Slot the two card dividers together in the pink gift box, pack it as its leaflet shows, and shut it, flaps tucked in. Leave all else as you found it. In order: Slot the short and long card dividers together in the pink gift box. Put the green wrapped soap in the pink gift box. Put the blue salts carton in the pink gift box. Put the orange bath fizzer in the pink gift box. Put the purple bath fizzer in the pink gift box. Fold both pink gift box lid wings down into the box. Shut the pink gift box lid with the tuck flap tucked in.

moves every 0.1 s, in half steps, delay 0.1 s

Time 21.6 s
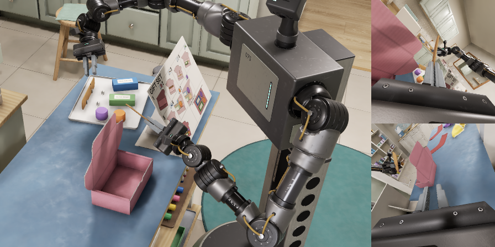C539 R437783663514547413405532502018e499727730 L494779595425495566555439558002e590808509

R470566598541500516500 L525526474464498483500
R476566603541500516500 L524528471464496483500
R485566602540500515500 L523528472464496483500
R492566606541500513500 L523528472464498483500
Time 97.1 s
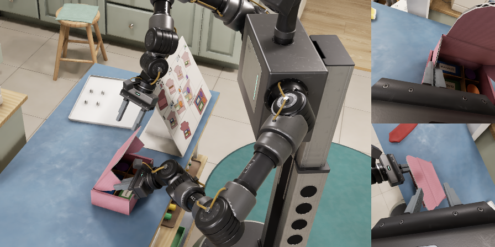C539 R476778586464587467413481546050e506684662 L472817556418552524527498596002e550762476

R482540472510478503500
R489534470506490502500
R500524463502496501500
R517518467
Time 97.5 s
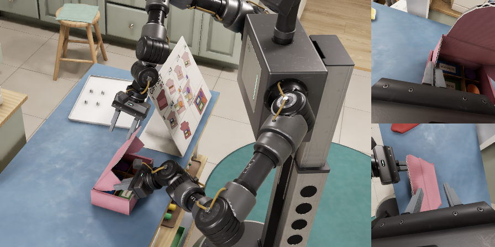C539 R472785580467589468407476529050e504689656 L472817555418552524527498596002e550762476

R530522473
R534532481
R532544487
R528554492
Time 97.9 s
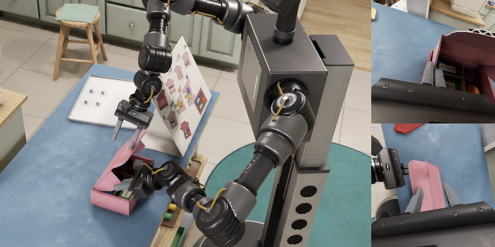C539 R475788575466589468407475529049e505693650 L472817555418552524527497596002e551763476

R521556494
R508554499
R496554505498500499482e476570506
R483546511e477564515
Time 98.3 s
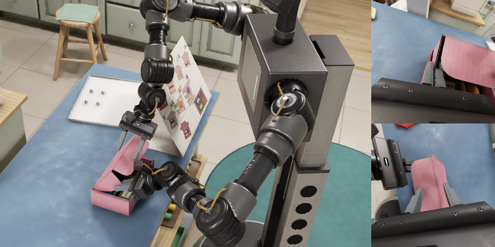C539 R478799573466588467407475529049e503700647 L472817555418552524527497596002e551763476

R476536513e483552514
R484526513
hold
R496510507503502500497
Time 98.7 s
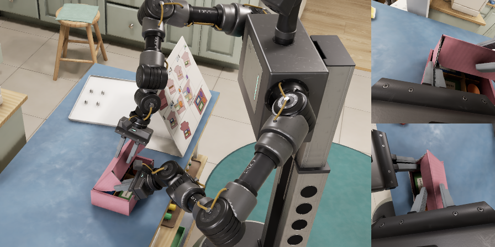C539 R475805574467588467407476529031e500707649 L472817555419553524527497596002e550762476

hold
R502506504500500500500
hold
hold
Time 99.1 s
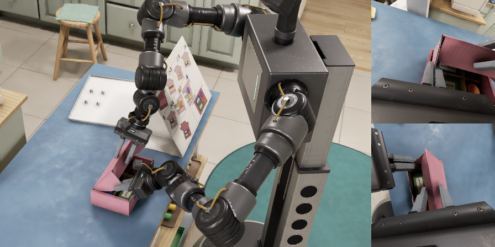C539 R474805575466588468407475529029e500707649 L472817555419553524527498596002e550762476

L503502503499500502511
hold
hold
hold
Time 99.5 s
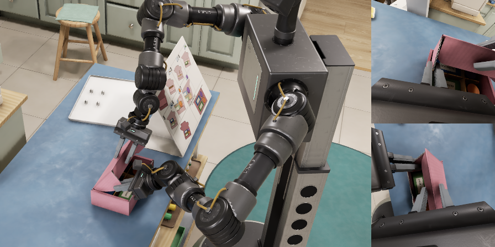C539 R474806575467588467407476529029e500707649 L472817555419553524527497596013e550762476

L506500502
L518494500
L534484494
L554470488
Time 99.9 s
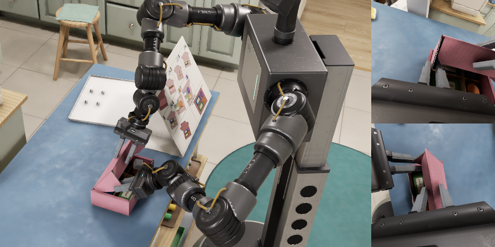C539 R474806575467588467407476529029e500707649 L473816555418553524527498596013e551762475

R503506505500502500497 L568460478
R506508505502502501509 L559458455
R510514503503504503500 L538460433
R517524501503504505500 L522462421
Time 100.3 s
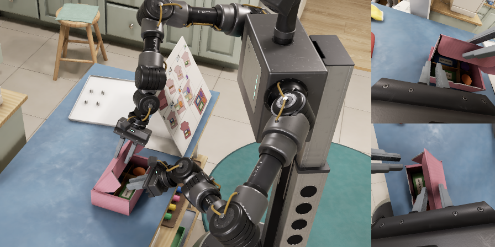C539 R474806575466588467408475529029e500707649 L484808549418553524527498596013e560758468

R521532500503502505505e497540485 L512468424
R523538498505500507500e496550486 L506476440
R520540498504500508510e496556486 L502486463
R518544500502500507500e496564483 L499494486
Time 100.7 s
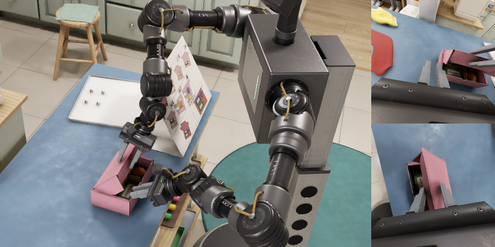C539 R477810574461587470409470530036e500712645 L487801533418552524527498596013e574746459

R515542504502502507509e497564487
R510540506502502507500e503558481
R505536509500500506500e502552478 L493502515
R501526511e506534477
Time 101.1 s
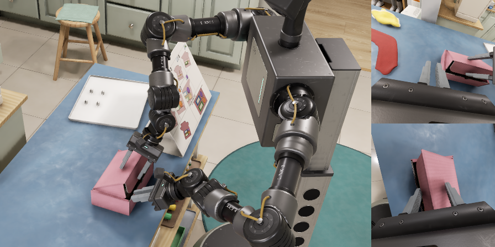C539 R482817571456585472412463529056e499722645 L488800530418552524527498596013e572744459

R494514516497500500500e508518472
R493508518
hold
hold
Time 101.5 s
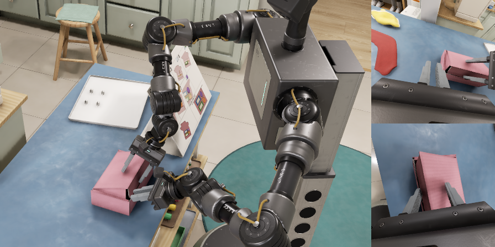C539 R483820571454584471412462529056e498726647 L487800531418552524527498596013e568745461

L502502501500498500500
hold
R502504504503500500510
R506504502499502492500
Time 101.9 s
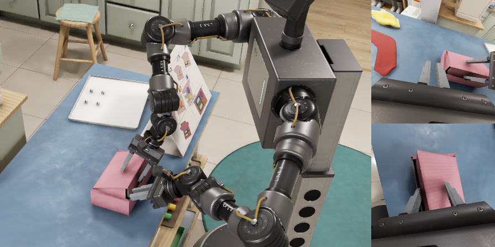C539 R482820572455584471412463529056e498726647 L487800531418552523526499596013e569745460

R512506502494502482514
R510508503491502477500
R510512503492500478500
R509518505494500482500
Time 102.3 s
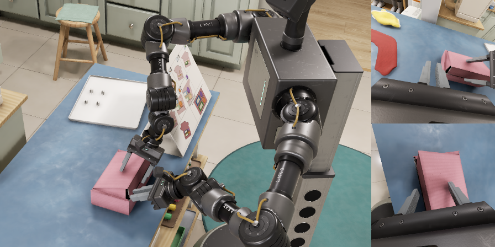C539 R484821572463588469409472531071e497727651 L487800531418552523526498596013e569745460

R509524505496498486500
R506526505496500492500
R503524505
R502518504
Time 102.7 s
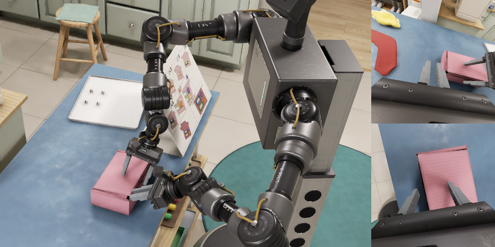C539 R485824572471590466407482531070e496730655 L487800531418552523526499596013e568746461

R502514504
R502510504
hold
hold
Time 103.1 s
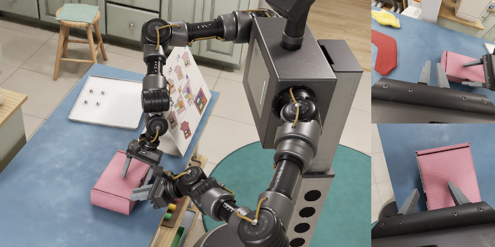C539 R485826572471590466407482532070e496732654 L487800531418552523526499596013e569745461

R502488504 L500500506500500500540
R503466505 L500500506500500500540
R517442511 L500500506500500500540
R536430517 L502500504500500500540
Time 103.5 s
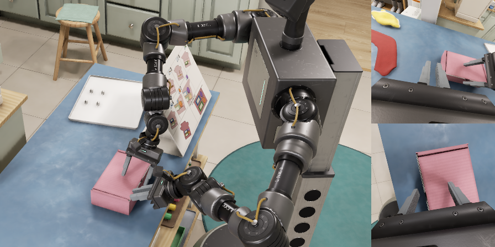C539 R485823572472590466407482532070e496730655 L487800531418552523526499596020e569746460

R556428524 L502500504500500500536
R568432528
R572436529
R568442525e519442456
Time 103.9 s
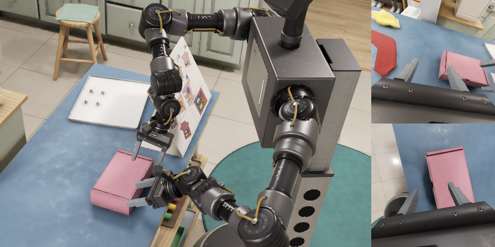C539 R495808576472590466407483532070e496718657 L487800532418552523527499596070e570745460

R554456519e519452456
R539472512e515470460
R522488505e512486463
R510496501
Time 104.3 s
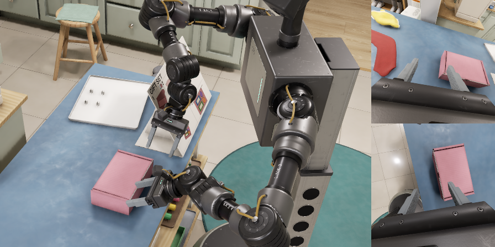C539 R505799581472590466407483532070e498709655 L487800532418552523527499596070e571745460

hold
hold
hold
hold
